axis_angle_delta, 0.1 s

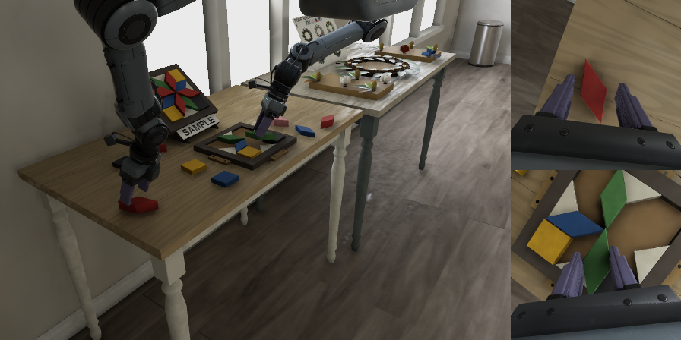R 345 -32 65, 30 34 -89, 75 -66 0, 39. L 358 456 51, 39 11 -92, 28 -96 0, 60. Base. Camera -481 926 603, 58 -66 -48, -76 -65 -2

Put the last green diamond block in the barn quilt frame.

right position: 0.1 0.0 -0.2; gripper: 2.9
left position: 0.0 0.0 0.0
base: 0.0 0.0 0.0
